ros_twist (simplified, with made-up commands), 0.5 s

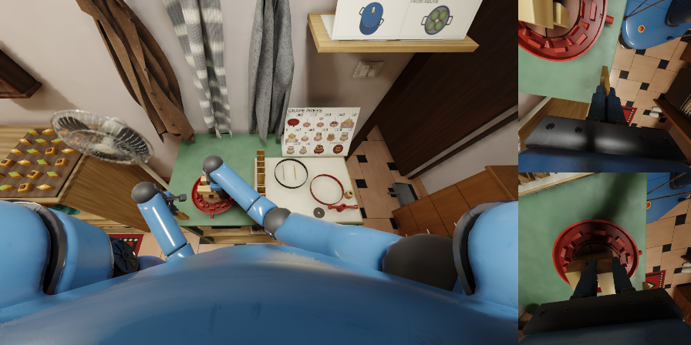R 436 188 164, 0 7 -100, -100 2 0, 29. L 319 380 176, 0 0 -100, -100 -2 0, 8. Base. Head 0 61. Camera 96 0 936, 49 0 -87, 0 -100 0

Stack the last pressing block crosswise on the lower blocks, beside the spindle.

right_twist: {linear: {x: 0.015, y: 0.000, z: -0.035}, angular: {x: 0.02, y: 0.00, z: -0.02}}
right_gripper: {position: 0.017}
left_twist: {linear: {x: 0.000, y: 0.000, z: 0.000}, angular: {x: 0.00, y: 0.00, z: 0.00}}
left_gripper: {position: 0.000}
cmd_vel: {linear: {x: 0.000, y: 0.000}, angular: {z: 0.000}}
head: {pan: 0.00, tilt: 0.00}
